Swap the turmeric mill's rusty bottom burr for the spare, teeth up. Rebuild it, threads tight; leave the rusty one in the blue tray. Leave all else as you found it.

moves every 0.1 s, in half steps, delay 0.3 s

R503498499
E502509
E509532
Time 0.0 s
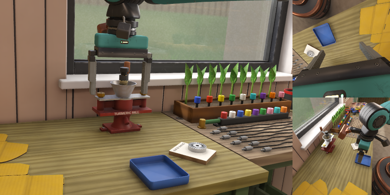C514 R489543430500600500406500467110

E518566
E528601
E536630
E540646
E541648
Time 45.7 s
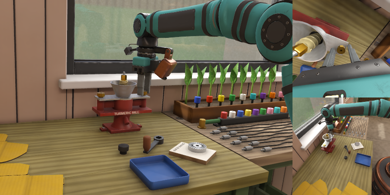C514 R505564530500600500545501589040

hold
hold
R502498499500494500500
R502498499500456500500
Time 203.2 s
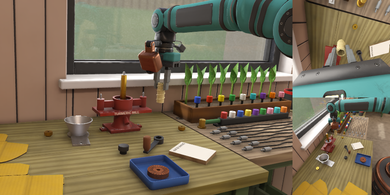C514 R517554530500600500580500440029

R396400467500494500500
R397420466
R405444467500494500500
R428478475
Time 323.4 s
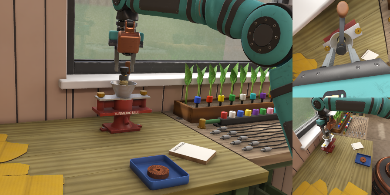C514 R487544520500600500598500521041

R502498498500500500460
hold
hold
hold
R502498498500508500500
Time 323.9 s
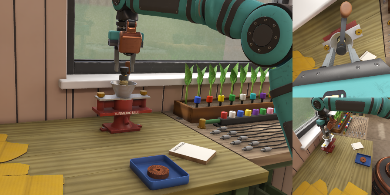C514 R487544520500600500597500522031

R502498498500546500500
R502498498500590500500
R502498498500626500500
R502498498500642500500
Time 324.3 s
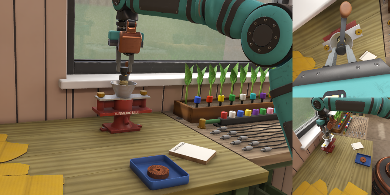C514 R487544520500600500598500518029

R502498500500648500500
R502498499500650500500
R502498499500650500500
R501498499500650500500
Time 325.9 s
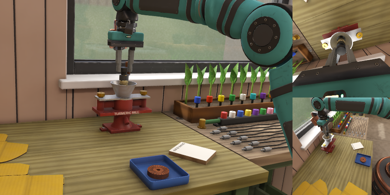C514 R487544520500600500402500481029

R502498498500650500500
R502498499500650500500
R502498499500652500500
R501498499500652500500
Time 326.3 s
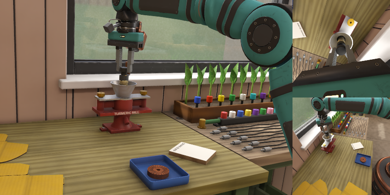C514 R487544520500600500418500557029

R503498499500652500500
R503498499500650500500
R502498498500650500500
R502498498500642500500
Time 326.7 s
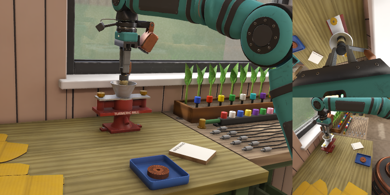C514 R487544520500600500485500599029

R502498499500606500500
hold
hold
hold
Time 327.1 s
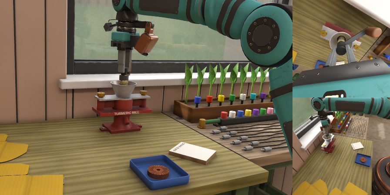C514 R487544520500600500557500582029

hold
hold
R502498499500500500512
hold
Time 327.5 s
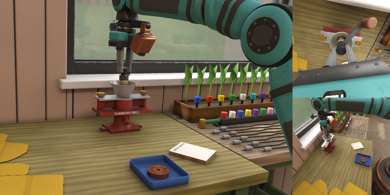C514 R487544520500600500566500575029

hold
hold
R504496499501474501500
R504496499501430501500
R504496499501386502500
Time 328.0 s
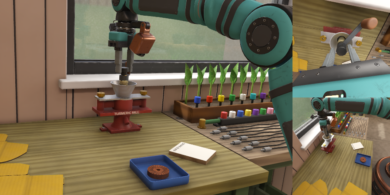C514 R487545520500600500566500575041

R503496498500360500500
R502496499500348500500
R501496498500346500500
R502496498500344500500
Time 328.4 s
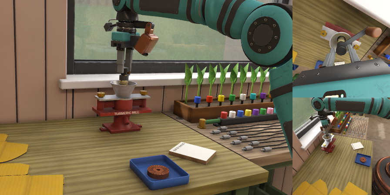C514 R487544520500600500526500597041

R502496498502344500500
R503498499502344501500
R503498499502344501500
R503498497500344500500
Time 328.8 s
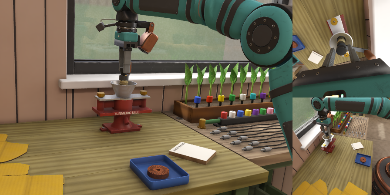C514 R487544520500600500446500584041

R503496498500344500500
R504496499500344500500
R502496500500344502500
R502496498500344502500
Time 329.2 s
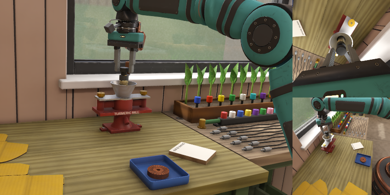C514 R487544520500600500401500516041

R502496499499344502500
R503498499500344500500
R503498500500344500500
R504498499500368500500
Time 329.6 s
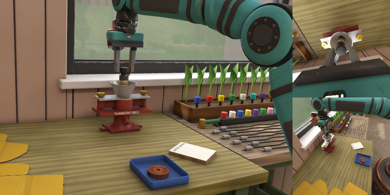C514 R487544520500600500422500437041

R504496498500412500500
hold
hold
hold
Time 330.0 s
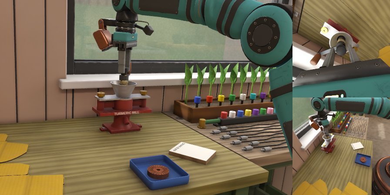C514 R487544520500600500484500401041

hold
R502498498500500500460
hold
hold
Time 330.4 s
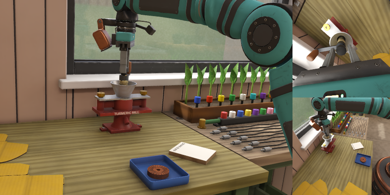C514 R487544520500600500491500400041

hold
R502498498500508500500
R502498498500544500500
R502498498500586500500
R502498498500620500500
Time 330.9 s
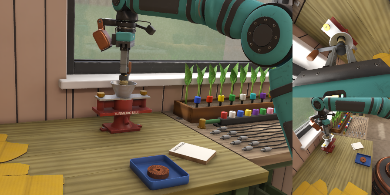C514 R487544520500600500491500400029

R502498499500638500500
R502498499500644500500
R502498499500644500500
R501498499500644500500
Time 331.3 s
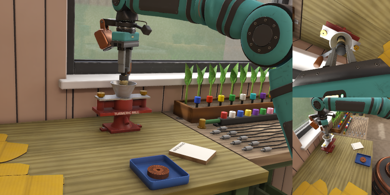C514 R487544520500600500443500418029

R503498499500644500500
R503498499500646500500
R502498498500650500500
R502498498500652500500
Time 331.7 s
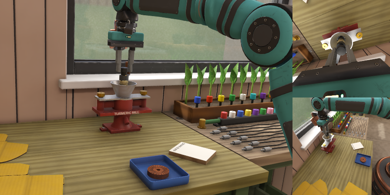C514 R487544520500600500402500479030

R502498500500650500500
R502498499500638500500
R502498499500624500500
R501500499500606500500
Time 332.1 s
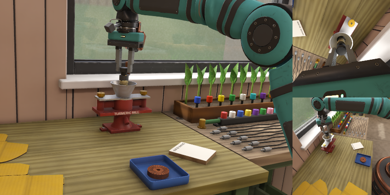C514 R487544520500600500415500553030

R503500500500592500500
R503500499500584500500
R504500500500580500500
R503500499500578500500
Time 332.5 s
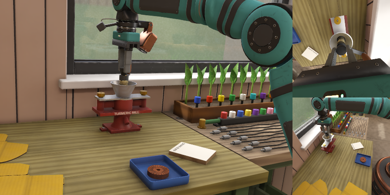C514 R487544520500600500459500591030

R502500498500574500500
R502500498500556500500
hold
hold
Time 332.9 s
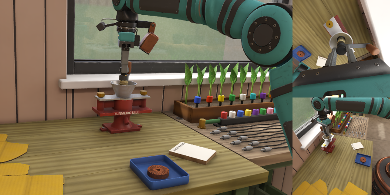C514 R487544520500600500498500600030

R504500498500510500500
hold
hold
hold
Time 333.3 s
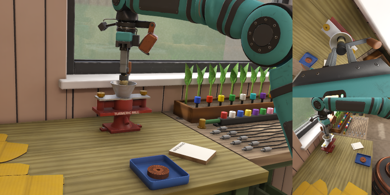C514 R487544520500600500510500599029

R504500498500504500540
R504500498500504500540
R502498500500504500530
R502496500
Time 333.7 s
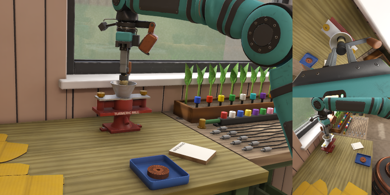C514 R487544520500600500511500599040

R502496500
hold
R504486498
R504470497
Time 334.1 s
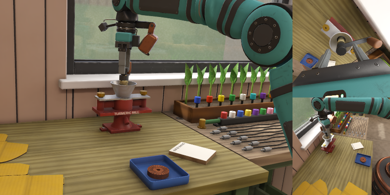C514 R487545520500600500513500599070

R502444498
R502416498
R502402500
R504402499
R504418499
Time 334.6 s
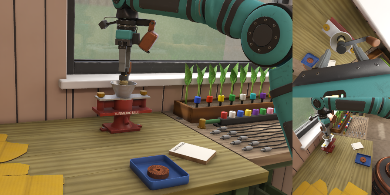C514 R487540520500600500513500599070

R504436497
R502456498
R502474498
hold
